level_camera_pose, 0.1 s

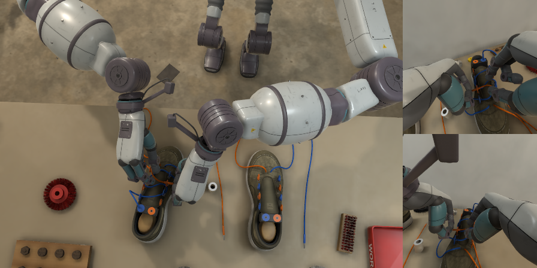R -137 901 151, 29 83 -48, -34 -38 -86, 3, tips 21 41 153, 24 75 155, 9 55 93. L -76 942 126, -34 94 4, 9 -1 100, 0, tips 24 -49 134, 28 -65 136, 9 -55 81. Base. Camera 1023, -1 96 27, 100 1 0
R466725288529583452466462414003t500500500i500500500m500500500 L481736281466594504509499600000t500500500i500500500m500500500 B500500500

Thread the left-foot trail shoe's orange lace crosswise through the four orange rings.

R464724288529583452466462414003 L483736281467594503508499600000t502491495i502509494m500499499
